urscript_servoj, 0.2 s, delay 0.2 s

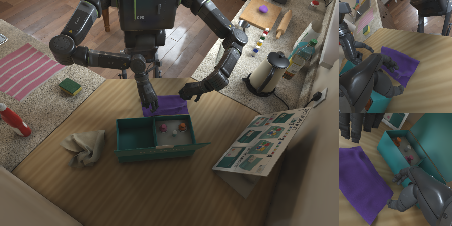R joints 77 34 -91 111 46 -70 65, 451 -51 72, -6 -2 -100, 94 34 -6, 49, tips 15 15 124, 24 79 125, 6 79 125, -10 41 66, -22 39 60. L joints 71 36 -71 80 104 -90 -82, 458 153 94, 6 8 -100, 56 82 10, 46, tips 15 -16 124, 24 -77 125, 6 -77 125, -10 -40 66, -21 -39 60. Torso joints 393. Base. Camera 1045 -199 988, -49 22 -85, 22 97 12
servoj([1.3357, 0.5881, -1.5857, 1.9431, 0.8097, -1.2176, 1.1263]) # right
rq_move(124) # right
set_thumb([0.015, 0.015, 0.124]) # right
set_index([0.024, 0.079, 0.125]) # right
set_middle([0.006, 0.079, 0.125]) # right
set_ring([-0.010, 0.041, 0.066]) # right
set_little([-0.022, 0.039, 0.060]) # right
servoj([1.2401, 0.6233, -1.2382, 1.3955, 1.8237, -1.5721, -1.4349]) # left
rq_move(133) # left
set_thumb([0.015, -0.016, 0.124]) # left
set_index([0.024, -0.077, 0.125]) # left
set_middle([0.006, -0.077, 0.125]) # left
set_ring([-0.010, -0.040, 0.066]) # left
set_little([-0.021, -0.039, 0.060]) # left
set_torso([0.393])
set_base([0.000, 0.000, 0.0000])

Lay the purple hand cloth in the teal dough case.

servoj([1.3654, 0.5980, -1.6209, 1.9416, 0.8877, -1.0440, 0.8813]) # right
rq_move(122) # right
set_thumb([0.015, 0.014, 0.124]) # right
set_index([0.024, 0.078, 0.125]) # right
set_ring([-0.010, 0.040, 0.066]) # right
set_little([-0.021, 0.039, 0.060]) # right
servoj([1.2311, 0.7157, -1.1894, 1.4109, 1.8733, -1.5657, -1.3814]) # left
rq_move(134) # left
set_thumb([0.015, -0.017, 0.124]) # left
set_ring([-0.009, -0.040, 0.065]) # left
set_little([-0.022, -0.040, 0.059]) # left
